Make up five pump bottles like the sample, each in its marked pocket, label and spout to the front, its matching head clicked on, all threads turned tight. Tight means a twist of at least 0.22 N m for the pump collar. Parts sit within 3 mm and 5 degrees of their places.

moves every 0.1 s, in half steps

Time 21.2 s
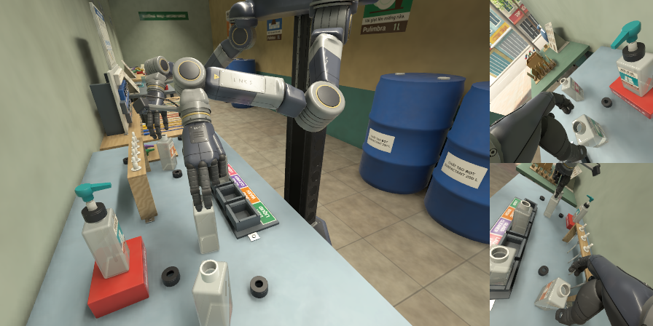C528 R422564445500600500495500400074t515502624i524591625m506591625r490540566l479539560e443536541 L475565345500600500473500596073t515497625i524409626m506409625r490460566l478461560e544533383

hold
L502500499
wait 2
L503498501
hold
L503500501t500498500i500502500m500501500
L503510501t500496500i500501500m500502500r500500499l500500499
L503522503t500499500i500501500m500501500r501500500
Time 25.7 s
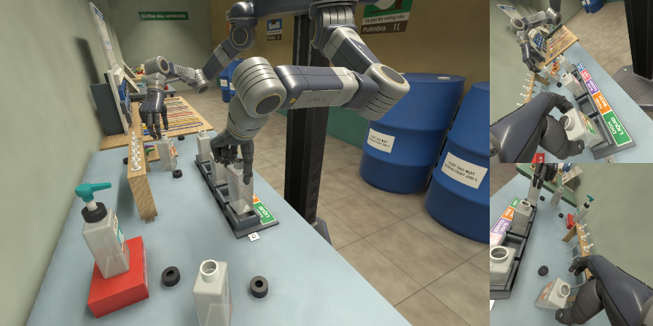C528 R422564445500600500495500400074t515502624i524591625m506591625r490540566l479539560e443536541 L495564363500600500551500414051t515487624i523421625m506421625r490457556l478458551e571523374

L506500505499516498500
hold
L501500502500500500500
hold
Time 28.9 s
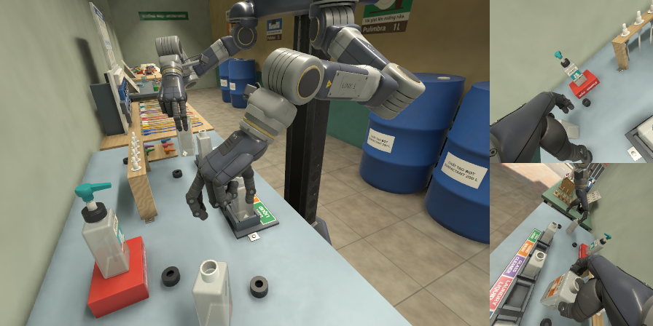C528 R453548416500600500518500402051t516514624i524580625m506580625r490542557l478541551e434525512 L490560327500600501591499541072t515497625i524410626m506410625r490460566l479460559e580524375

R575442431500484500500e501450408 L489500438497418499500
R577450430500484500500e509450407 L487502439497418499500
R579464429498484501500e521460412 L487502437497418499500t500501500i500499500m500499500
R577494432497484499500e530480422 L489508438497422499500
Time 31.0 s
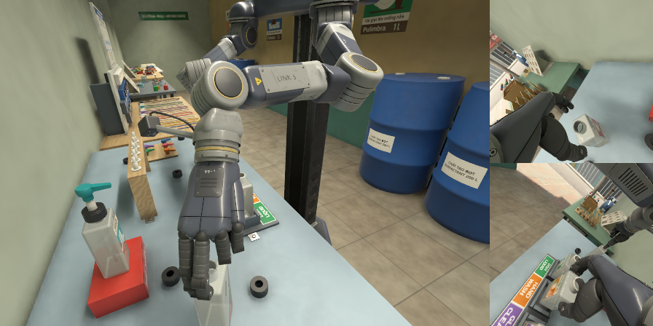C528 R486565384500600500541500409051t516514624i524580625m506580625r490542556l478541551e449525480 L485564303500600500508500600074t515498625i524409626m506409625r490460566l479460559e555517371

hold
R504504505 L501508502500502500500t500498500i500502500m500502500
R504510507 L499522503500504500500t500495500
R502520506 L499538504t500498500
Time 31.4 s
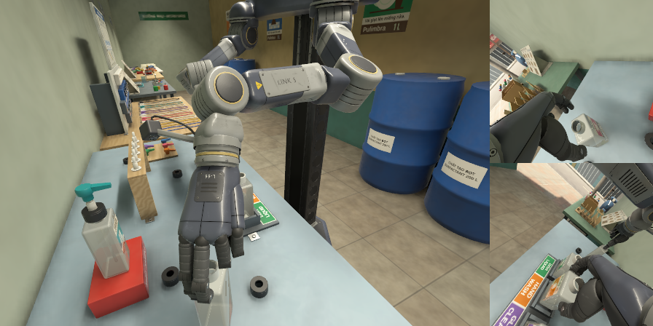C528 R486566385500600500541500409051t516514624i524580625m506580625r490542556l478541551e449525481 L485566302501600500509500600072t515497625i524410626m506410625r490460566l479460559e555518372

R499530504 L501548504500502500500t500496500i500502500m500503500r500500499e494514506
R499534504 L501542504i500502500m500503500r499500500e494510506
R501530502 L501530504t500496500i500504500m500505500r500500501
R501522502 L501516502t500496500i500504500m500505500r500500501
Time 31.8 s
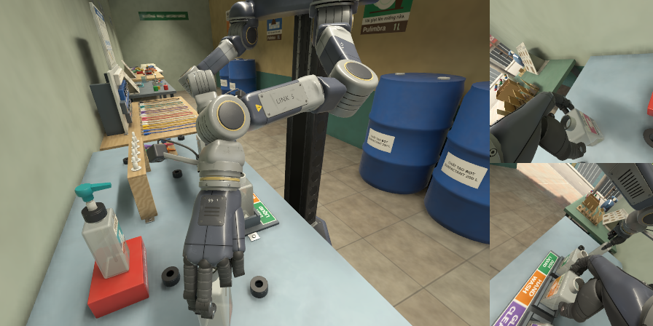C528 R486573385500600500541500409051t516514624i524580625m506580625r490542556l478541551e450528482 L485576303501600500511500599063t515492625i524413626m506414625r490460566l479460559e554521373

R501514504t501514498i499493499m500493499r500501500 L501506502t500496500i500504500m500505500
R501502504t500505500i500498500m500498500 L501500504t500496500i500504500m500505500
R501496504t500499500i500501500m500501500r500499500 Lt500496500i500504500m500505500
R501496504500502500500t500498500i500502500m500502500r500499500 Lt500496500i500505500m500502500
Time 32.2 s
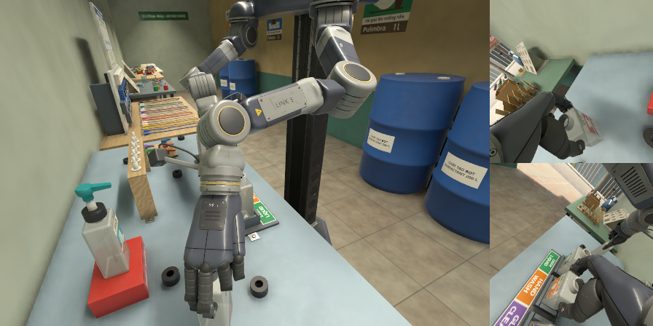C528 R486575385500600500541500409053t515513624i524581625m506581625r490542556l478541551e451529482 L485577303500600500511500599054t515488625i524418626m506419626r490460566l479460559e554522373

R501494502t500497500i500503500m500503500 Lt500501500i500505500m500500499
R499482503t500496500i500504500m500504500 Lt500499500i500501500m500502500
R499466503t500493500i500507500m500507500r500500503l500499501 Lt500492499i500503499m500505499r500500498l500500499
R497444505r500499504l501498505e486474494 L501494504t501484498i500505499m500508499r500500497l500500497
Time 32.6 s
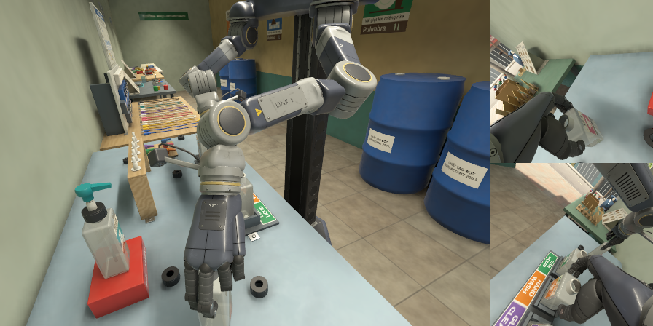C528 R486571385500600500540500408063t515508624i524586625m507586625r490542557l478541551e450528482 L485577303500600500510500599053t515488624i524420625m506420625r490460566l479460559e554521373

R490428509500502500500m500503500r500499507l500499504e480466496 L501490504t501481497i499507499m500509498r500500497
R469426516500506500500l500499503e475468506 L500480513500506500500t501483498r500500497l501500498
R447434525500510500500r500500504l500500502 L498472528500514500500t500482498i499509500m500510498r500500497l501499498
R425448536500514500500 L494458554500532500500i500509499r500500497l501499498
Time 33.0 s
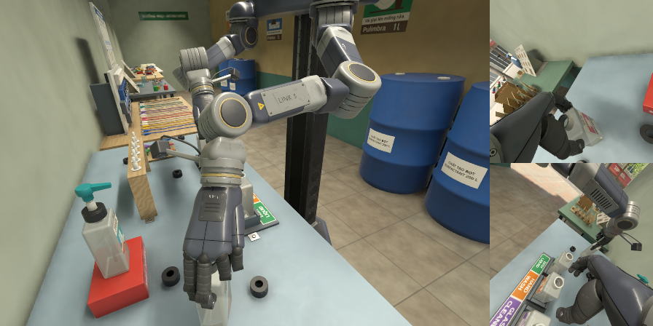C528 R480556387500600500536500407070t515504624i524589625m507589625r490541564l478539556e444521484 L485574305500600500515500599051t516486624i523420625m506420625r490460562l479460556e557522373

R411462542500518500500r500500502l501500502 L489448581500548500500r500500497l500500498e559508501
R402468543500518500500 L488444602500560500500t501482497r500500497l500500498e561506502
R402470543500518500500l500500502 L485444614500566500500e556502504
R406474542502518499500 L484444616502570499500i499508499r500499498l500499498e545498503
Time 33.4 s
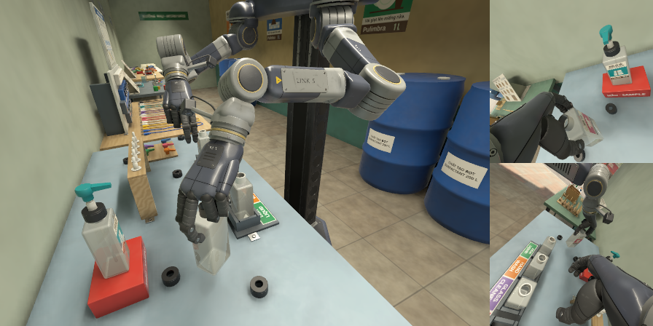C528 R459549396500600499523499403070t515504624i524589625m507589625r490541566l479539558e437520494 L482562325500600499554501584051t515487624i524421625m506421625r490460559l479460553e570523374

R413476537502518499500 L484444618502572499500e534494500
R434482529500514500500 L484444618502570499500e522490497
R457488522500508500500 L484444616502570499500r499499499l500499499e511486495
R481492512 L484444616502572499500e500482492
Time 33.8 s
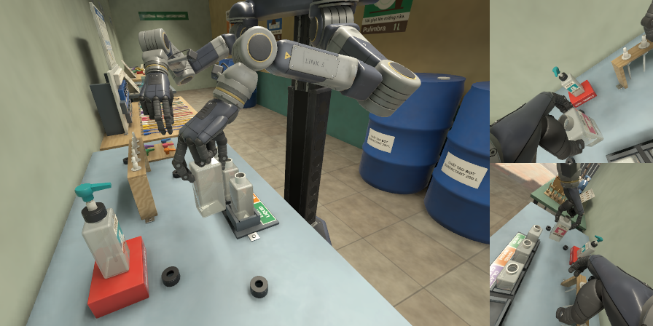C528 R444545402501600500513500401070t515504624i524589625m507589625r490541566l478539559e434519501 L478551350501600499589500546051t515487624i524421625m506421625r490459557l478459552e576522373

L486444617503570501500e491480490
L484444618503570501500t502482498r500499499e477478488
R501500502 L484448618502572499500e464476486
L484460622502574499500
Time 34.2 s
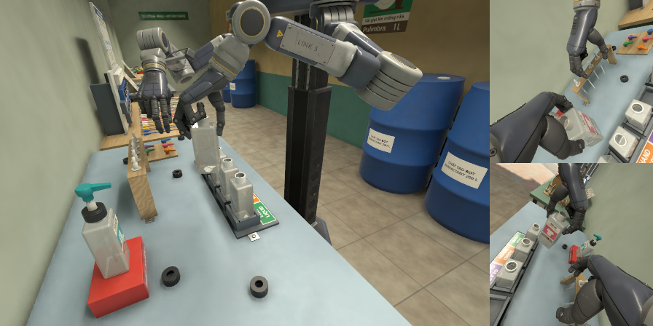C528 R444545402501600500513500401070t515504624i524589625m507589625r490541566l478539559e434519501 L475540374500600499600500495051t516487624i524421625m506421625r490458556l478458551e573517371

L482472625502574499500
L481482627502576499500
L481494627502576499500e427494500
L484512622502574499500e425500507
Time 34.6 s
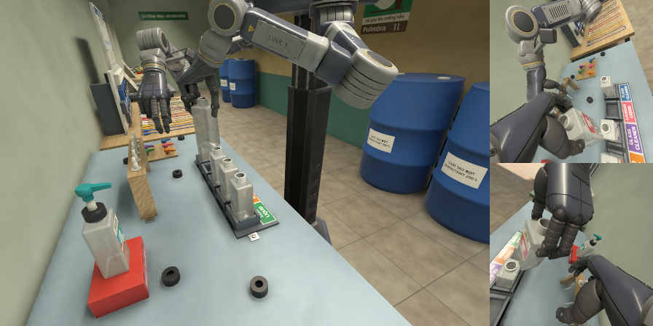C528 R443545402501600500513500401070t515504624i524589625m507589625r490541566l478539559e434519501 L472536398500600500585499448051t516487625i524421625m506421625r490458556l478458551e560516370

L485530614502568499500e427510514
L488558596502556499500e440526523
L490582576501546502500e458538526
L495594552501532502500e479544525
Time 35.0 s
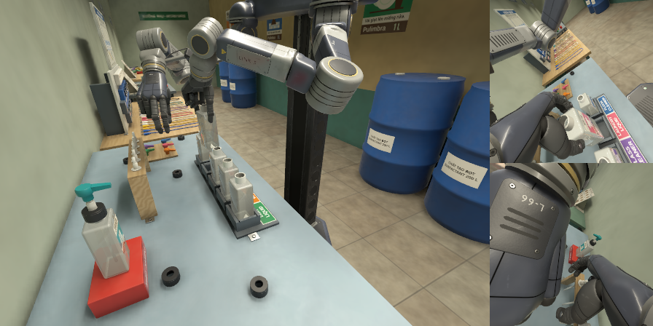C528 R443545403501600500513500401070t515504624i524589625m507589625r490541566l478539559e434519501 L468545420501600500552499415051t516487625i524421625m506421625r490458556l478458551e547520374

L499590532500518500500
L500570515500508500500
L500546506
L501522502
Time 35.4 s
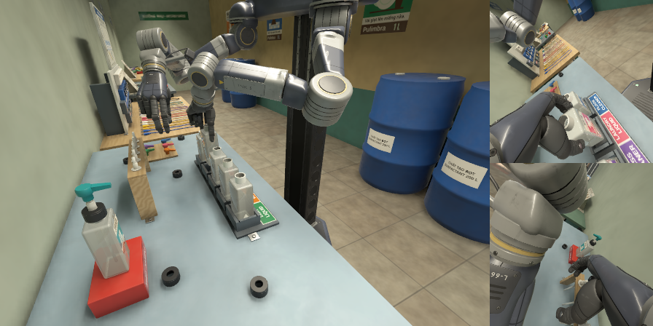C528 R443545402501600500513500401070t515504624i524589625m507589625r490541566l478539559e434519501 L468564426501600500540500409051t516487625i524421625m506421625r490458556l478458551e546528378

hold
hold
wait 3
L502498499
hold
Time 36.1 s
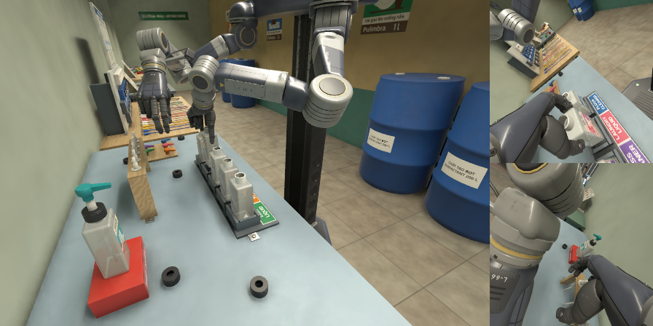C528 R443545403501600500513500401070t515504624i524589625m507589625r490541566l478539559e434519501 L468565426500600500541500409051t516487625i524421625m506421625r490458556l478458551e547528379

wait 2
Ri499501500m500499500
Rt500496501i498505501m499489498
Rt500490500i495511500m498466481
Rt500486499i494513499m499460463
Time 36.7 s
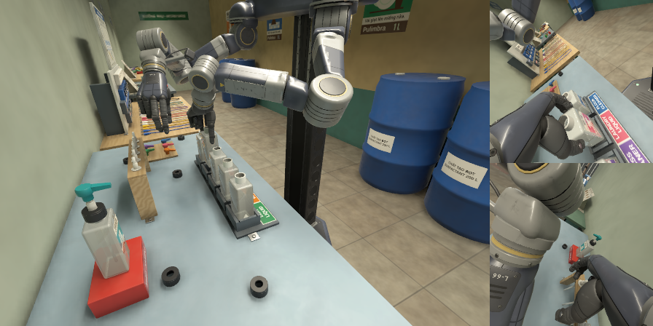C528 R443545403501600500513500401070t515500625i522596626m505573620r490541566l478539559e434519501 L468565426500600500541500409051t516487625i524421625m506421625r490458556l478458551e547528379

Rt500488498i494510498m501470459
Ri496505498m501488473
hold
Rm500499494
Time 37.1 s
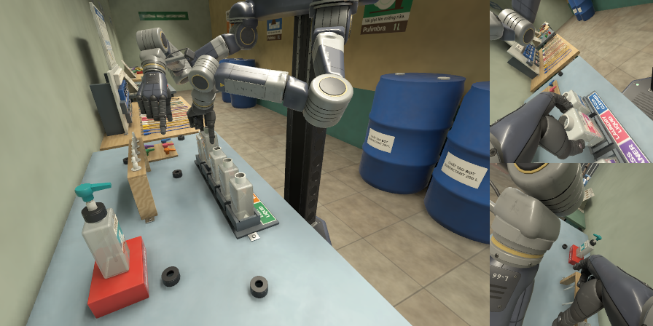C528 R443545403501600500513500401070t515488623i516604624m506543580r490541566l478539559e434519501 L468565426500600500541500409051t516487625i524421625m506421625r490458556l478458551e547528379

Rm500500495
hold
hold
hold
R495500506500502500500t500501500i500503499 L500504500500502500500
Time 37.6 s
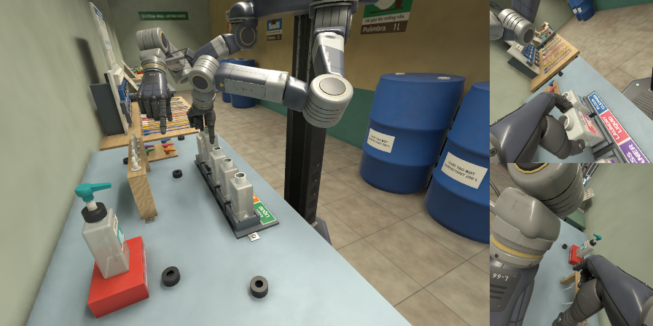C528 R443545403501600500513500401070t515488623i515602625m506543574r490541566l478539559e434519501 L468565426500600500541500409051t516487625i524421625m506421625r490458556l478458551e547528379

R486502509500504500500t500505501i500499500 L500510500
R476506512500506500500t500510502i500495501 L500520500500502500500t500481497r500499500
R469508514498506501500t500507501i500498500 L501530502
R464508518498506501500t500506500i500500499 L501534502
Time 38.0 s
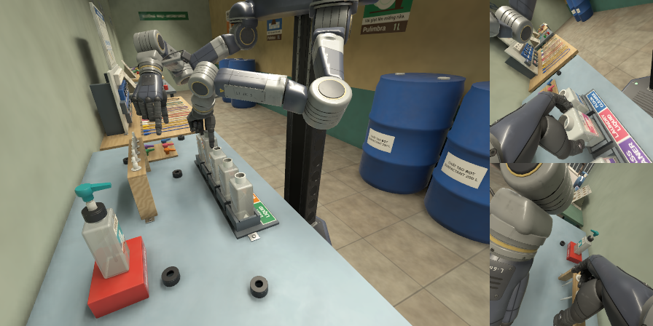C528 R438546404501600500509500400058t515496625i516594627m506543574r490541566l478539559e433520504 L467569426501600500539500408051t516487624i524421625m506421625r490457556l478458551e547530380

R464508518500506500500t500504500i500499499 L501532502e504508505
R465508517500508500500t500505500i500496498 L503524501
R465508517500508500500t499509500i499498498 L503514501t501486498i499506499m500508498
R465508517501508502500t500505500 L502502499t500495500i500502500m500503500
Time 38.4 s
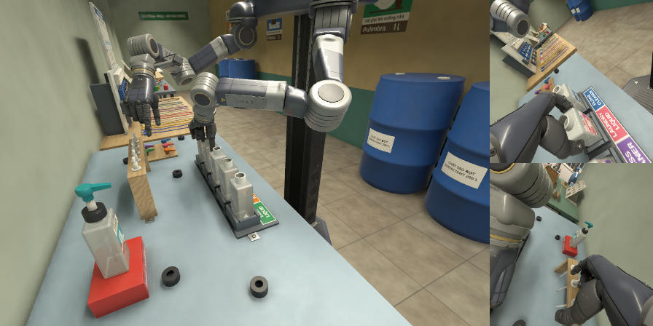C528 R431548407501600500505499400051t515501624i516589627m506543574r490541566l478539559e433521508 L467574426501600500539500408051t515487624i524421625m506421625r490457556l478458551e548532381

R465508517501506502500t500507500i500493499e495496512 L502496499t500501500i500499500m500499500
R465508517500506500500t500510500i500489500 L503494501t500502500i500498500m500498500
R463506516500508500500t500502500i500499500 L501494502t500503500i500497500m500497500
R465508515500508500500t500509500i500494500m500500499r500500499l501500499 L501484502t500504500i500496500m500496500
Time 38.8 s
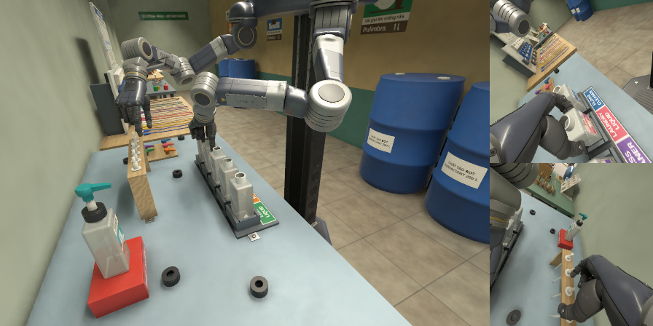C528 R422550411500600500499500400036t515512624i515582626m506543574r490541566l478539559e432521511 L467574426500600500539500408056t516490625i524418625m506418625r490457556l478458551e548532381

R465508517500506500500t500505500i500493500m501500500r500499500l501500501 L500468500t500507500i500493500m500492500r500502503l501502502
R458510521500508500500t500510500i500489500 L496448495500494500500i500494500r500501503l500501503
R454510521500510500500t500506500i500496500m500500501r500500501 L490436487500484500500t499503500r500502507l501502505
R460510519501508502500t500505499i500494499m499500500r500501499l500500499 L472434469500468500500r500501505l500501504e492468481
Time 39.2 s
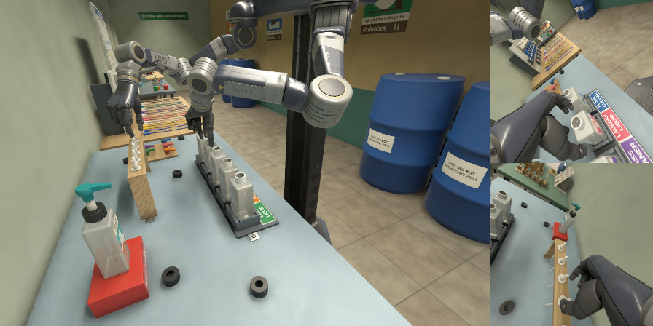C528 R413553415501600500493500400024t515520625i515574626m507543574r490540566l479539560e432522513 L466564424500600500544500410070t515496625i524411625m506411625r490459560l478460554e547528379

R469506516501506502500t500501500i500496500r500501500l500499500 L455440451500452500500r500500504l500501502e492464481
R482502510500504500500t500503500i500496500 L445446438500438500500r500500502l500500502e493466485
Rt500499500i500499500 L439450433500432500500r500500502e490468488
Rt501507499i501492499m500500499r500500499l500500499 L442454434500432500500l500500502e484468490
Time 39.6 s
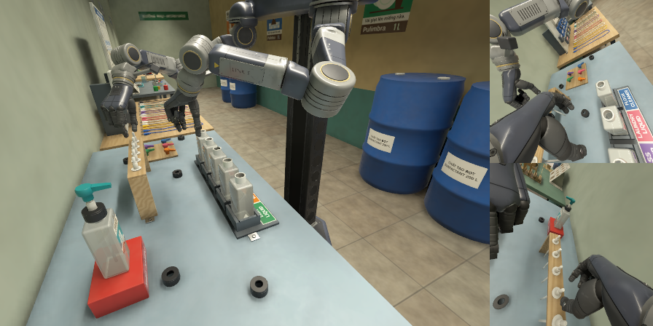C528 R408554417501600500489500401019t515522624i515570626m506543574r490541566l479539560e432522514 L456553413501600500574500432070t515496625i524411625m506411625r490459564l478460557e545521375

Rt500502500i500499500m500501501r500499500l500501500 L446456439498438501500r500500501e479466492
Rt500505499i500495499m500501500l500501499 L458466452499452503500l500500501e482474495
Rt499499500i499503500m500500501r500500501l500500501 L472478471499470503500e485482498
L488490487498484501500
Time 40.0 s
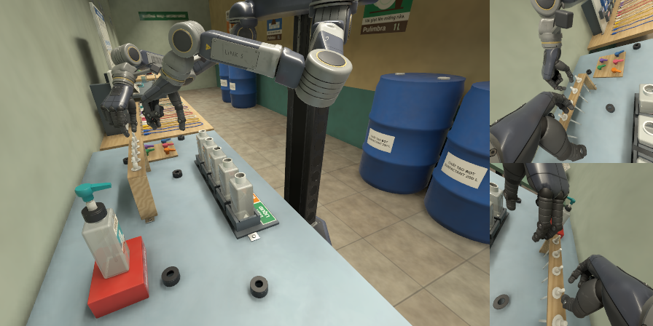C528 R408554417501600500490500401014t515527624i516566625m506544574r490540566l479539559e432522514 L445545401500600500595500469070t515496625i524411625m506411625r490459566l478460559e541515374

Rt500498501
hold
Rl500500499
hold
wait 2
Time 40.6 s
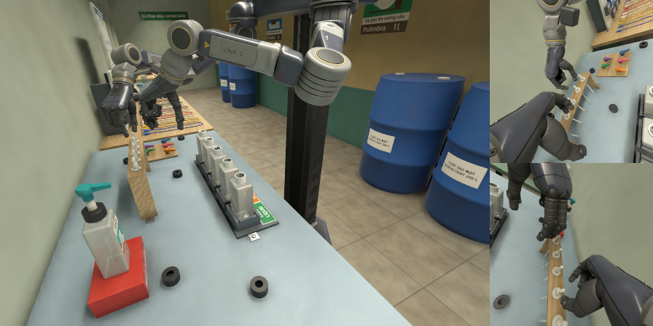C528 R408554417501600500490500401017t515524625i515569625m506543574r490540566l478539559e432522514 L444545400500600500596500471070t515496625i524411625m506411625r490459566l478460559e541514374

L503500501
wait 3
Li499499500m500501500
Lt500504500i498495501m499513497
Lt500510500i495489500m498534481
Lt500514499i493486499m499540463
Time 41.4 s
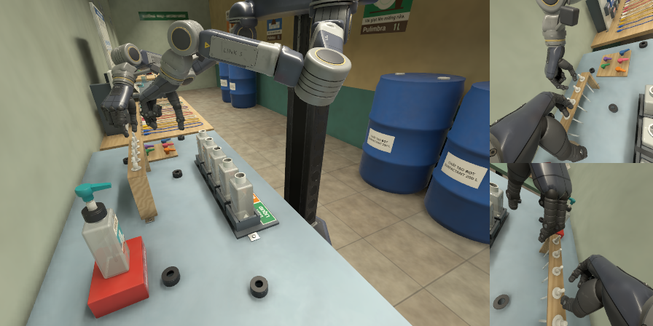C528 R408554417501600500490500401017t515524625i515569625m506543574r490540566l478539559e432522514 L444545400500600500596500471069t515501625i521405626m505428620r490459566l478460559e541514374

Lt501512498i494490498m501529459
Lm501512473
hold
Lt500501500m500501494
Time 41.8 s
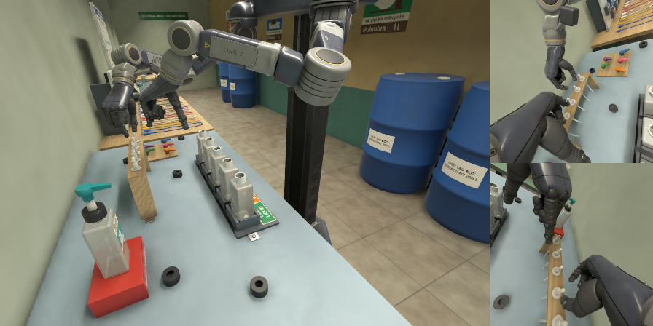C528 R408554417501600500490500401017t515524625i515569625m506543574r490540566l478539559e432522514 L444545400500600500596500471071t515512623i515395624m506457579r490459566l478460559e541514374

Lm500500495
R503504501t500503500i500499500 L502500499t500498501i500501501
R503514501t500507498i500495499m500500498r500500498l501500499 L496502495
R503526501t500502500i500499500m500501500r500500499l501500500 L490504488500496500500t500495501i500505501
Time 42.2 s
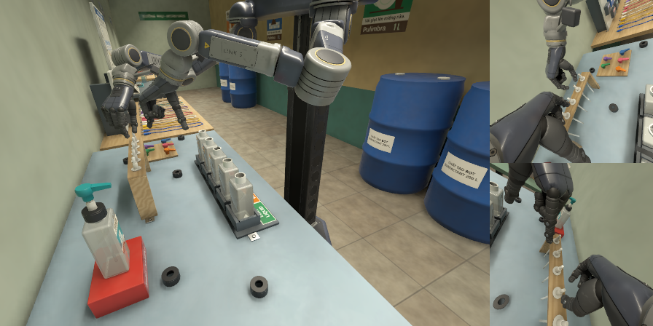C528 R408555417501600500490500401013t515527624i515567625m506543574r490540566l479539559e433523514 L444545399500600500596500471069t515511623i515397625m506457574r490459566l478460559e541514374

R503536501t500505499i500496499m500500499r500500499l500500499 L486506483t500497501i500502501
R503534501t500502501i500498501m500500501r500500501l500500501e505512503 L484506482500494500500t500492502i500506501m500500499r500500499l501500499
R503526501e503506501 L481508481500494500500t499495500i499501499m501500500r500500501l501501501
R501516502t500502501i500498501 L481508481500494500500t499490500i499507499
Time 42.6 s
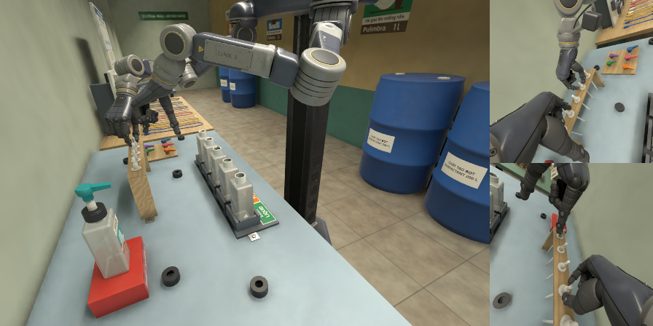C528 R408562417501600500490500401009t515531624i515565626m506543574r490540566l479539559e434525515 L440547395501600500597499475057t515504625i515406627m506457573r490459565l479461559e539514375

R503508501t500504500i500495500 L483506480501494502500t500492499m500500501l500500501
R503502501t500505500i500494500 L483506480499494503500t500490499
Rt500505500i501494500 L483508480498494501500t500497500i500506499
Rt499500500i501494500 L481508481500494500500t500491500i500511500
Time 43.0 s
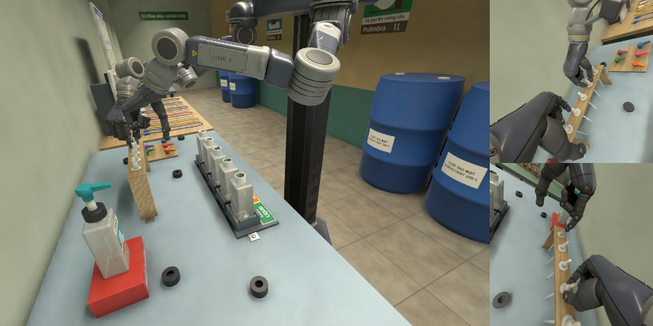C528 R408564417501600500490500401003t515534625i516560626m506543574r490540566l479539560e434526515 L436549391500600500598500480044t515493624i515412625m506457574r490459566l479461560e536514376

Rt500503499i500497499 L481508481500494500500t500495500i500505500
Rt501508497i501493497m500500499r500500498l500500499 L483506480500494500500t500490500i500508500
Rt501513496i501490496m500500497r500500497l501500497 L483506478t500491500i500505500
L481508479498494501500t500490500i500511500e481490506
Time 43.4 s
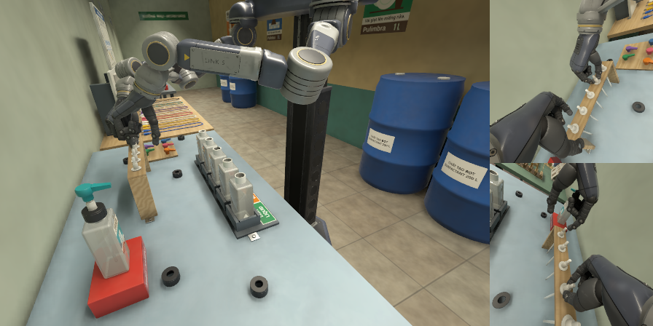C528 R408564417501600500490500401001t515535624i516558625m506543573r490540565l479539558e434526515 L431551386501600501599499483029t515484625i515422626m506457574r490459566l479461560e533514377

R503494501m500500497r500500497l501500497 L477510474498492501500t500492500i500506500e481490508
R503484501m500500497r500500497l500500497 L477510474501492502500t500497500i500506500e478496511
R503470501m500500497 L478510477501494502500t500497500i500504500e478496511
R503448501m500500497r499500497l500500498 L487506485500496500500t501497499i501506499m500500499r500500499l500500499
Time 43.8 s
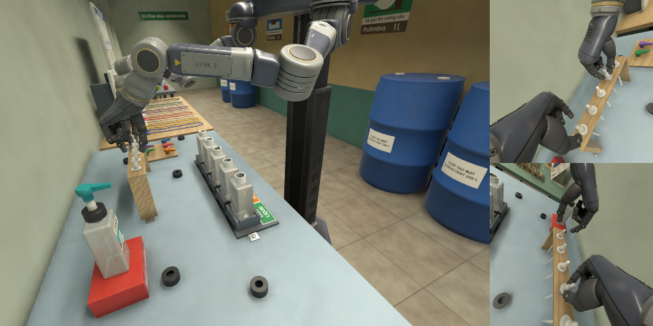C528 R408561417501600500490500401001t515535624i516558626m506544569r491540561l479539555e433525515 L426553380500600501599500489019t515477625i515430626m506457574r490459566l479461560e529512379

R503420501m500500497l500501498 L496500495t500498500i500502500m500499500l501500500
R503398501m500500497r500501497l500501498 L502498499l501500500
R504390501e479440486 Lm500500501
R506390500m500500497r500501498l500501499e481436485
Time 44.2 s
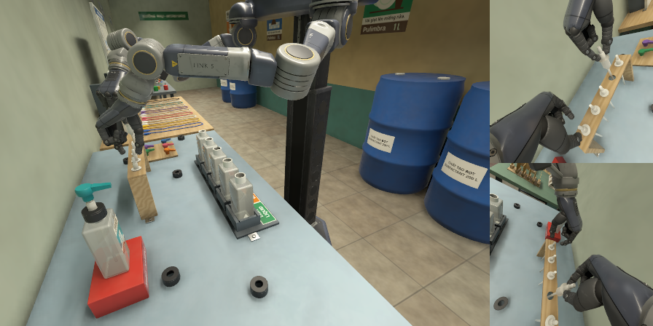C528 R408541417500600500490500401001t515535624i516558626m506544566r490541558l479540552e430515513 L425554379500600500599500489016t515475624i515431626m506456574r490459566l479461559e528512379

R508392504e485438484
R523406514
R546430528t502510497m500501499r500501499l500501499
R574458544
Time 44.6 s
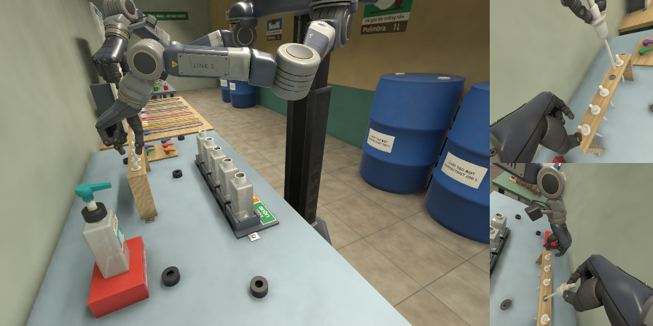C528 R412522419500600500490500401001t515535624i516558626m506544564r490541557l478541552e427506513 L425554379500600500599500489016t515475625i515431626m506457575r490459566l479461559e528512379

R598480558500502500500e499514544
R611492566r499501499e501518550
R615496567e503518543
R614500565e504518534
